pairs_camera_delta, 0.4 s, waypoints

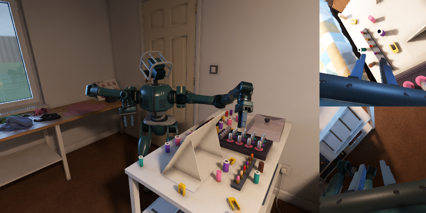R -212 125 1213, 9 99 10, -96 11 -27, 33. L 424 98 910, -19 96 -20, 3 21 98, 33. Base. Camera 603, -3 -95 -30

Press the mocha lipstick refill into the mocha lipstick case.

L: position x=+22 y=+37 z=-3 rotation rx=+6.9 ry=-27.0 rz=+2.2 | base forward=+0 left=+0 turn_left=+0.0
